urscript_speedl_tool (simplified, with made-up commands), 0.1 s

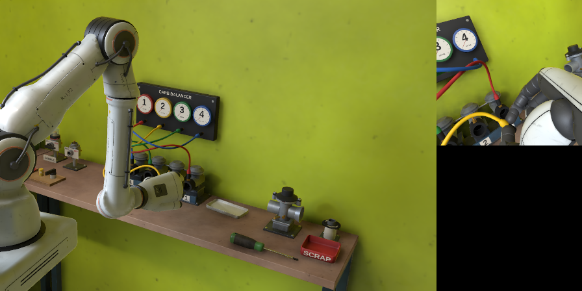R -124 633 1451, -7 45 89, 95 -25 21, 0, tips 24 51 155, 26 77 157, 9 64 89, -14 61 80, -31 59 73. Base. Camera 724, 2 32 95, 100 -7 0

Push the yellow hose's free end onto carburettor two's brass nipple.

speedl(in_tool([0.076, -0.008, 0.074, -0.42, 0.45, 0.29]), a=5)
rq_move(255)
set_thumb([0.000, 0.000, 0.000])
set_index([0.000, 0.000, 0.000])
set_middle([0.000, 0.000, 0.000])
set_ring([0.000, 0.000, 0.000])
set_little([0.000, 0.000, 0.000])
set_base([0.000, 0.000, 0.00])
